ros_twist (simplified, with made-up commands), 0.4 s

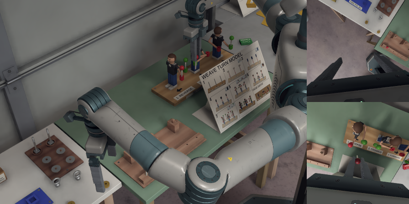R 438 -396 234, -2 1 -100, -47 -88 0, 20. L 628 427 381, 0 0 -100, 0 -100 0, 128. Base. Camera 304 1227 1357, 16 -74 -65, -98 -17 -5

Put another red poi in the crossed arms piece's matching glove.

right_twist: {linear: {x: -0.059, y: -0.277, z: 0.000}, angular: {x: 0.01, y: 0.01, z: 0.00}}
right_gripper: {position: 0.012}
left_twist: {linear: {x: 0.000, y: -0.001, z: 0.000}, angular: {x: 0.00, y: 0.00, z: 0.00}}
left_gripper: {position: 0.128}
cmd_vel: {linear: {x: 0.000, y: 0.000}, angular: {z: 0.000}}
